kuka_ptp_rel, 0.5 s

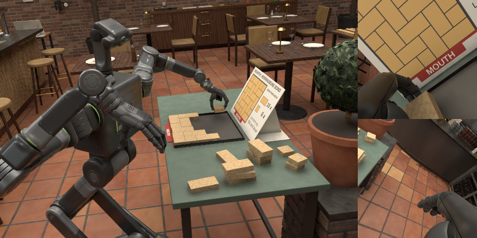R joints 108 81 -59 128 -78 91 -149, 330 -289 350, 0 0 -100, 94 35 0, 96, tips 15 -12 123, 21 106 124, 4 106 125, -13 107 122, -28 104 102. L joints 72 117 -98 92 97 -26 4, 226 712 61, 0 0 -100, -86 -51 0, 51, tips 16 -12 125, 24 -78 125, 7 -78 125, -10 -43 56, -22 -41 51. Torso joints 268. Base. Camera 784 -969 783, -40 82 -41, 91 41 -7

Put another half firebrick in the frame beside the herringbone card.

L: PTP_REL {A1 3.27, A2 -2.16, A3 -6.22, A4 -3.21, A5 4.96, A6 3.47, A7 -6.89}
L: GRIP(36.0)
